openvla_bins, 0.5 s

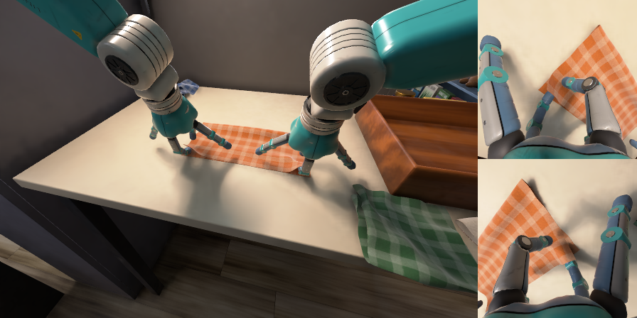R 134 2 393, 10 48 87, -22 87 -45, 22, tips 0 -19 123, 90 0 114, 0 16 124, -92 0 112. L -114 -38 437, 9 47 88, 21 -87 45, 21, tips 0 18 123, 91 0 113, 0 -16 124, -93 0 112. Base. Head 14 40. Camera 279, 0 -76 -65

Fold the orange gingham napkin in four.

127 129 123 128 128 128 54 128 130 128 129 128 126 128 125 129 128 128 128 126 129 123 128 128 128 54 128 126 128 129 128 127 128 131 129 127 128 127 128 128 128 128 128
